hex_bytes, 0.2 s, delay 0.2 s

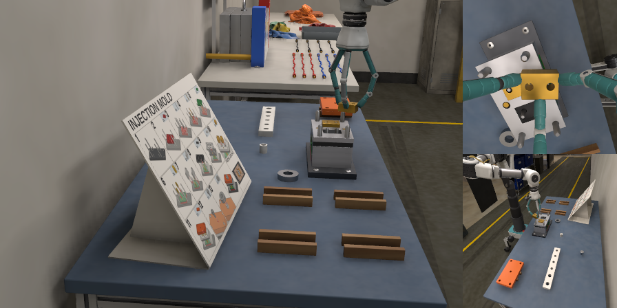R 312 373 1486, 0 100 0, 54 0 -84, 37, tips 0 -31 199, 27 15 199, -12 7 199. Base. Camera 532, 0 33 94, 100 -1 0

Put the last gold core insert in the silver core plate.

6D78238488027EC66BDE68008008008008008007F780D7FF800800800
